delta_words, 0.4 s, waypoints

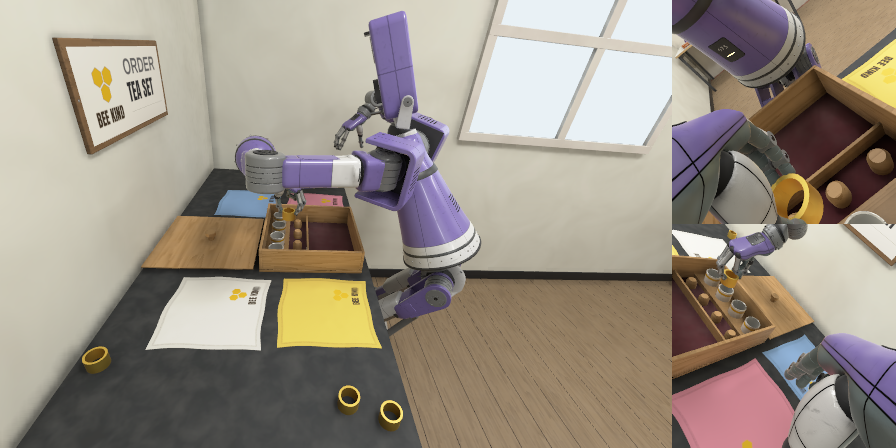R 99 365 1351, 0 100 0, -86 0 -51, 96, tips 15 -12 123, 21 106 124, 4 106 125, -13 107 122. L -116 501 964, 0 100 0, -100 0 1, 37, tips 15 -20 124, 24 -72 125, 7 -72 125, -10 -43 56. Base. Camera 648, 5 49 87, 100 -10 0

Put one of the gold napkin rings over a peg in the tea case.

R right 0 tipaway 0t500500500i500500500m500500500r500500500 L right 20 down 10 away 89 cw 28 close 15t502482496i499509498m500508498r500500500 B500500500
